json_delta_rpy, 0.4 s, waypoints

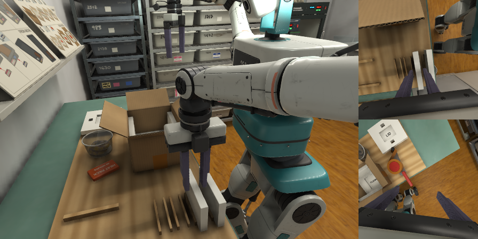R 329 -391 328, 0 0 -100, -50 -87 0, 128. L 339 242 111, 0 0 -100, -99 -16 0, 34. Base. Camera 401 632 488, -7 -89 -45, -100 9 -3

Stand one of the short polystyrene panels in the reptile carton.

{"right": {"position": {"x": -0.1, "y": 0.1, "z": 0.4}, "rotation": {"roll": 0.1, "pitch": 0.0, "yaw": -0.5}}, "left": {"position": {"x": 0.0, "y": 0.0, "z": -16.0}, "rotation": {"roll": -0.1, "pitch": -0.2, "yaw": 0.1}}}
